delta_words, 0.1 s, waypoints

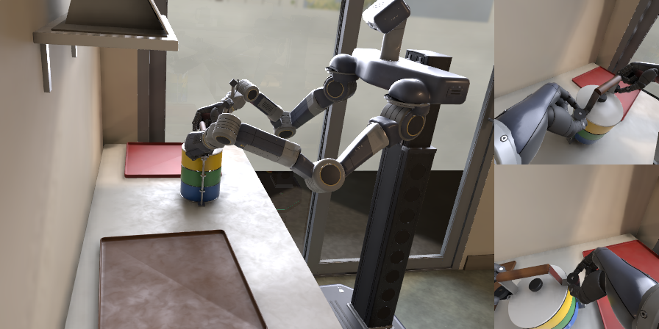R -116 512 1529, -17 71 -68, -97 -1 24, 10, tips 12 29 123, 15 65 125, 6 44 64, -10 41 57, -21 41 52. L -93 514 1356, 18 71 68, 97 -1 -24, 10, tips 19 -29 125, 15 -64 125, 7 -44 64, -10 -42 57, -22 -42 52. Base. Camera 706, 3 37 93, 100 -9 0

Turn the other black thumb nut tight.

R left 1 down 1 near 2 cw 11 close 10t505515496i503483494m500501499r499501499l500501499 L left 1 up 2 cw 11 close 10t497483495i502514496m500499499r500499499l500499499 B501500500
